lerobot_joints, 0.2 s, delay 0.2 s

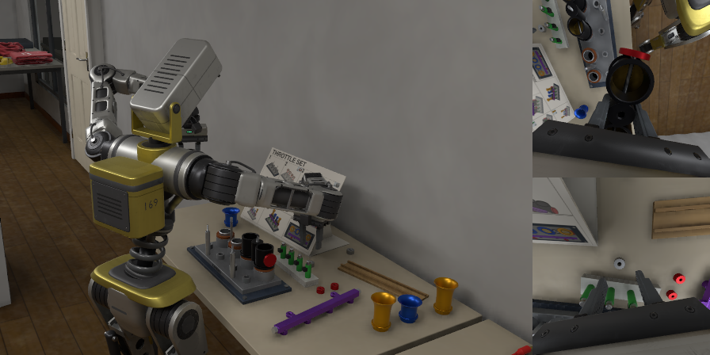R joints 70 33 -83 75 -106 83 43, 518 -195 86, -1 -2 -100, -1 -100 2, 50. L joints 135 43 -111 127 -57 81 -58, 310 140 343, 0 -1 -100, -73 68 -1, 37. Torso joints 472. Base. Camera -1026 -1138 931, 76 56 -33, 60 -80 2
{"right_j1.pos": 70.0, "right_j2.pos": 33.1, "right_j3.pos": -82.6, "right_j4.pos": 75.4, "right_j5.pos": -106.0, "right_j6.pos": 83.3, "right_j7.pos": 43.0, "right_grip.pos": 45, "left_j1.pos": 135.4, "left_j2.pos": 43.3, "left_j3.pos": -111.5, "left_j4.pos": 126.6, "left_j5.pos": -57.3, "left_j6.pos": 80.8, "left_j7.pos": -58.2, "left_grip.pos": 33, "t1.pos": 472.2, "forward.pos": 0.0, "left.pos": 0.0, "turn_left.pos": 0.0}

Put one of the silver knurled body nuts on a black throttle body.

{"right_j1.pos": 66.2, "right_j2.pos": 30.7, "right_j3.pos": -82.8, "right_j4.pos": 69.5, "right_j5.pos": -107.6, "right_j6.pos": 78.6, "right_j7.pos": 47.4, "right_grip.pos": 45, "left_j1.pos": 135.5, "left_j2.pos": 43.3, "left_j3.pos": -111.4, "left_j4.pos": 126.5, "left_j5.pos": -57.1, "left_j6.pos": 81.0, "left_j7.pos": -58.3, "left_grip.pos": 1, "t1.pos": 472.4, "forward.pos": 0.0, "left.pos": 0.0, "turn_left.pos": 0.0}
